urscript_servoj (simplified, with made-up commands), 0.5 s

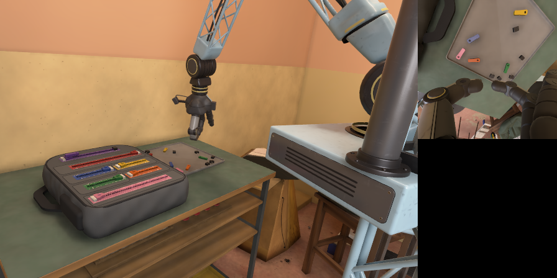R joints -31 38 -13 113 4 25 56, 653 190 853, 11 -8 -99, 78 -62 13, 15, tips 0 -21 157, 30 122 159, 0 18 160, -30 124 157. Torso joints 501. Base. Camera -307 629 1184, 85 -44 -30, -43 -90 9
servoj([-0.5409, 0.6691, -0.2250, 1.9790, 0.0649, 0.4294, 0.9815])
rq_move(229)
set_thumb([0.000, -0.021, 0.157])
set_index([0.030, 0.122, 0.159])
set_middle([0.000, 0.018, 0.160])
set_ring([-0.030, 0.124, 0.157])
set_torso([0.501])
set_base([0.000, 0.000, 0.0000])

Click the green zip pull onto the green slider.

servoj([-0.4132, 0.8265, -0.2405, 1.8627, 0.1354, 0.3974, 1.0029])
set_thumb([0.000, -0.020, 0.157])
set_index([0.030, 0.126, 0.155])
